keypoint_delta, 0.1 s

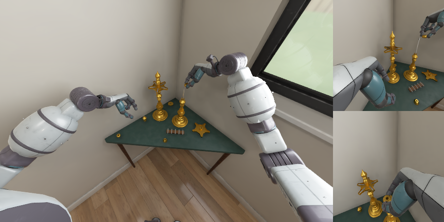R 126 401 581, -57 82 -3, -5 0 100, 12, tips 24 33 153, 24 75 155, 9 56 78. L -196 512 453, 47 88 -8, -18 1 -98, 26, tips 22 -26 153, 22 -90 155, 9 -55 92. Base. Head 6 48. Camera 804, 0 74 67, 100 0 0

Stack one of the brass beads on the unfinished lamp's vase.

R494493520499500514501500490t502513497i502486496m500500500 L500500500500500504499500496t500500500i500500500m500500500 E500500
